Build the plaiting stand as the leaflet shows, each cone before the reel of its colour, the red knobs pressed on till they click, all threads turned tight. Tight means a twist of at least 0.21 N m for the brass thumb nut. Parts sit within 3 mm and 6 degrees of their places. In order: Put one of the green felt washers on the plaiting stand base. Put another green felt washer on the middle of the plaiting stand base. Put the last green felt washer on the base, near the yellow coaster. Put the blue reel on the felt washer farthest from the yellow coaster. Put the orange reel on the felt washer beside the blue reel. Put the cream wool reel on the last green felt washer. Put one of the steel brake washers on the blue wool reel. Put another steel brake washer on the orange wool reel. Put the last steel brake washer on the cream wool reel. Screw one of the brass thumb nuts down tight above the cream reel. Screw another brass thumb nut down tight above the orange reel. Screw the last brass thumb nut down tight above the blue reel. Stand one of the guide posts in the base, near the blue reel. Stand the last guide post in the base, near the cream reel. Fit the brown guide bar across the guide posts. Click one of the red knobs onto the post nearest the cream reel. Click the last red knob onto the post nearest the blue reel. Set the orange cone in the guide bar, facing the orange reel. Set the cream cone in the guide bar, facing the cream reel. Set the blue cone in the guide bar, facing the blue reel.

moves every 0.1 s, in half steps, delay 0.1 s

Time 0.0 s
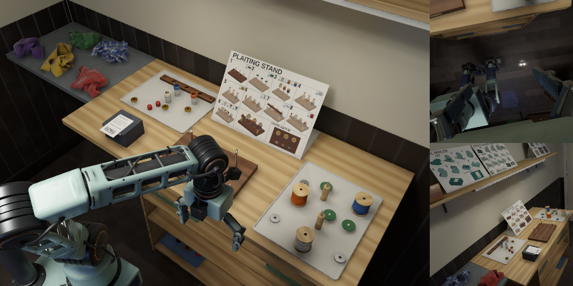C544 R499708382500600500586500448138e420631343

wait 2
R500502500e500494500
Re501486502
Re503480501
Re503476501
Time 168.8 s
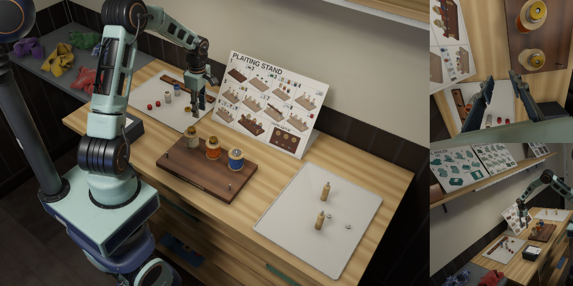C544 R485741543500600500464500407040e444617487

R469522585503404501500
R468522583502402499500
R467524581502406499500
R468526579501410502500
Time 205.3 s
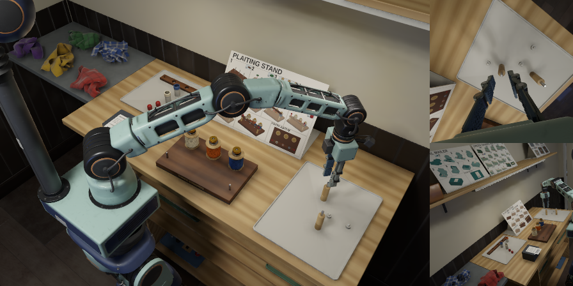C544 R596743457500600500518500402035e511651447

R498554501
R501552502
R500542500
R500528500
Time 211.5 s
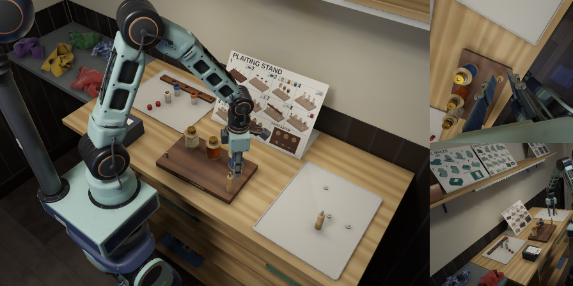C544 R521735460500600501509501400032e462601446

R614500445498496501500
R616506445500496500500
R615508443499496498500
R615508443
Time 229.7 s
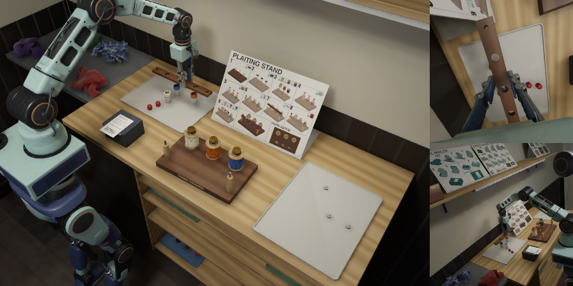C544 R470740585501600501441501419033e411631533

R515490370e508450432
R520490372e510460435
R525488374498498501500e507466440
R527488374e508472442
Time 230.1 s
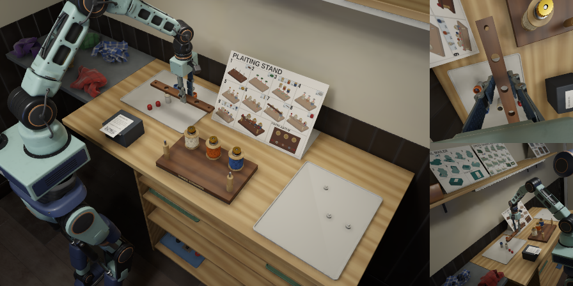C544 R473738557500600501442501419033e411618518

R527488374e508476442
R528488375498500501500
R530488375498498501500
R529488373
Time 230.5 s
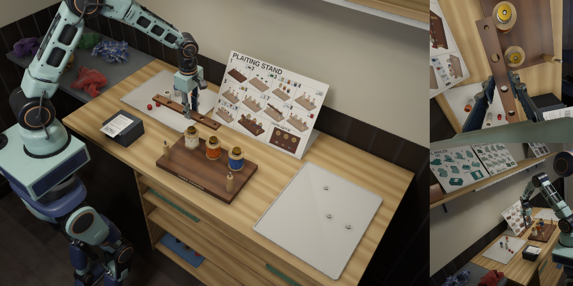C544 R480735530500600501443501418033e413613505

R528488371
R527488374498498501500
R527488380
R526492391
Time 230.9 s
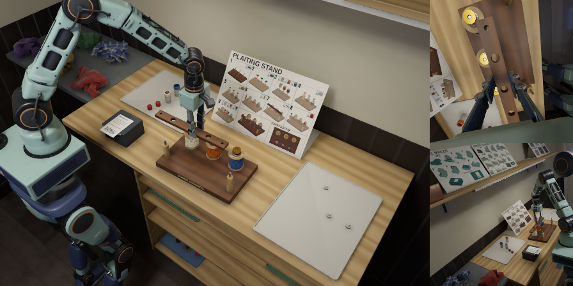C544 R486733502500600500444500417033e416610493

R520498409
R515508433
R511514454
R506518478
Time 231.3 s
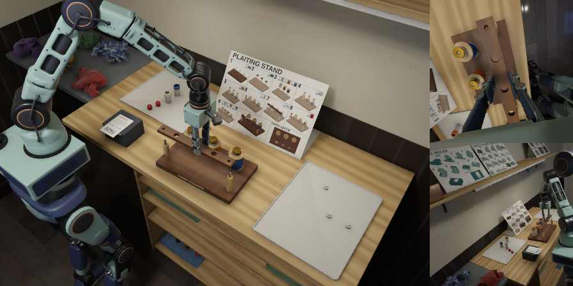C544 R491733481499600500444500417033e420612485

R501516493
hold
hold
hold
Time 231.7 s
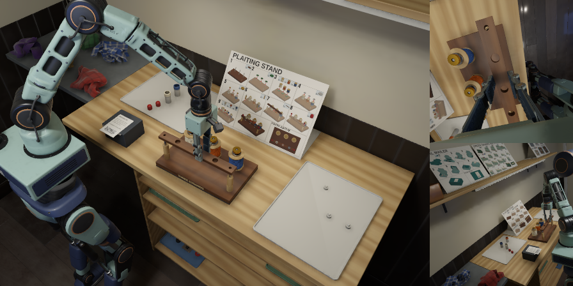C544 R491736479500600500444500417033e421613485

R500500500
R500502500
R500508500502498499500
R500512500
R499516498
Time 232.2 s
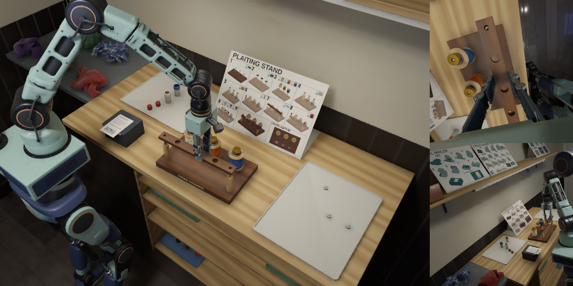C544 R491737479500600500445500417033e422613484

R499516498
R500518500
R500522500
R498522501
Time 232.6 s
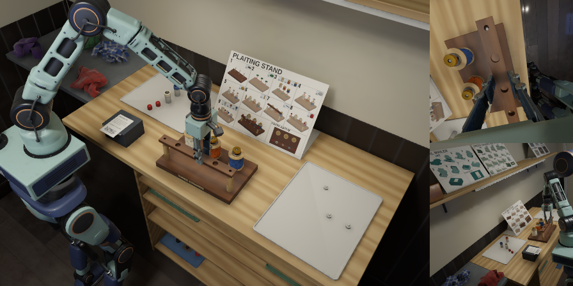C544 R491740478500600500445500417033e423614484

R498520501
R500510500
hold
hold
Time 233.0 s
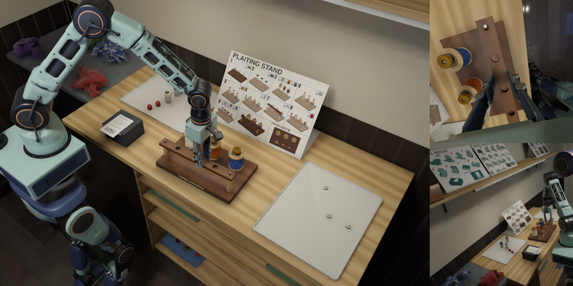C544 R491744479500600500445500417033e425616484

R500500500501500502512
hold
hold
hold
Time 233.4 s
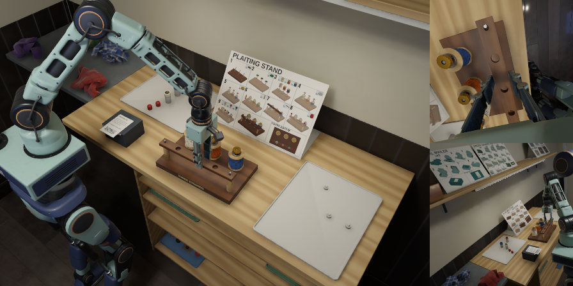C544 R491744479499600501445500417044e425616484

R500496500
R500480500
R497460503500498500500
R487444521500492500500
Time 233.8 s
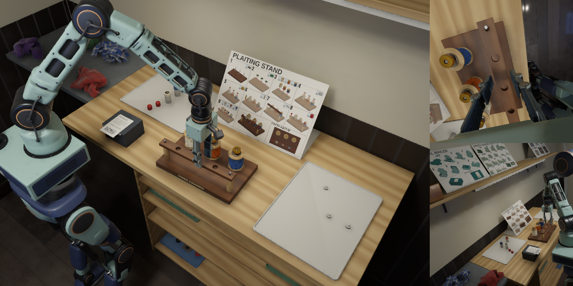C544 R491741479499600501445500417045e424615484

R474440541500486500500
R456464571498476501500
R443494596498468501490
R437512607500464500500
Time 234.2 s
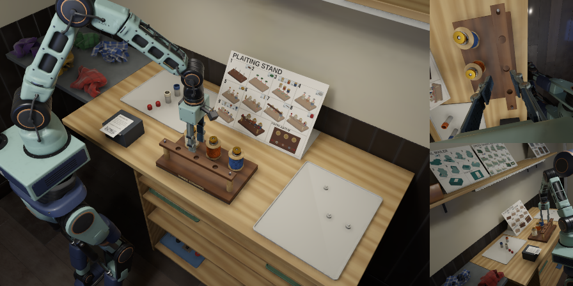C544 R484732490500600500457500410045e415609486

R435516608500462500500
R434520606500462500500
R435520608501464502500
R433520609501464502500
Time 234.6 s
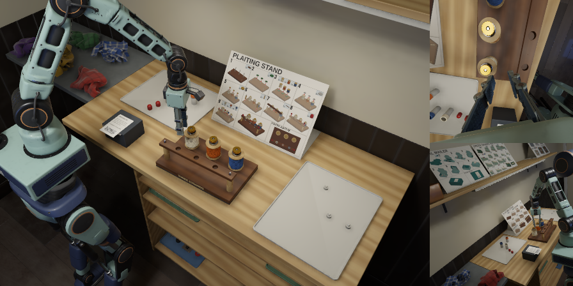C544 R470736513500600500484500401035e408606494

R433520609500464500500
R434520606502464499500
R434520606503464501500e495508535
R436520605501464502500e497512538
